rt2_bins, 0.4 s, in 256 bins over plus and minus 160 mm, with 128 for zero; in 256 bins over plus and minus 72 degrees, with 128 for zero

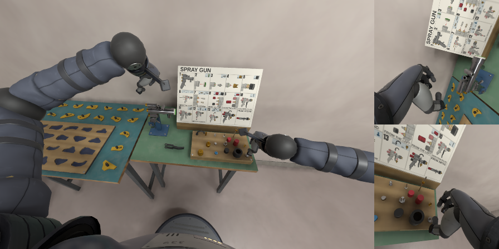R 468 -238 897, 6 9 -99, 93 -37 2, 16, tips 17 25 106, 17 69 108, 6 43 74, -10 40 66, -21 39 60. L 548 227 1123, 17 50 -85, -94 33 0, 18, tips 17 -24 106, 17 -70 107, 6 -43 75, -10 -40 66, -22 -39 60. Base. Camera 128 9 1394, 67 8 -74, 12 -99 0

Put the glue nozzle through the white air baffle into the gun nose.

0 122 120 112 120 134 117 212 128 128 128 128 128 128 128 128 128 128 128 128 128 128 128 128 128 128 128 128 128 209 128 128 128 128 128 128 128 128 128 128 128 128 128 128 128 128 128 128
